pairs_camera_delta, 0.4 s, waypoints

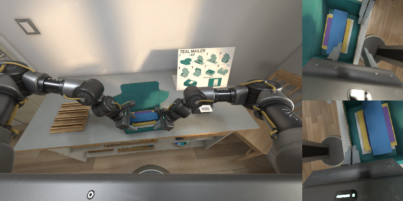R 27 153 645, -54 56 62, -14 -79 60, 3. L -91 122 604, 47 47 75, 14 80 -59, 62. Base. Head 0 53. Camera 664, 0 -61 -80

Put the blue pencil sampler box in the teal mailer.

R: position x=+0 y=+2 z=+2 rotation rx=+0.0 ry=+0.0 rz=+0.0 grip=-3 | L: position x=-11 y=+43 z=+28 rotation rx=-0.5 ry=+3.9 rz=-2.3 | base forward=+0 left=+0 turn_left=+0.0
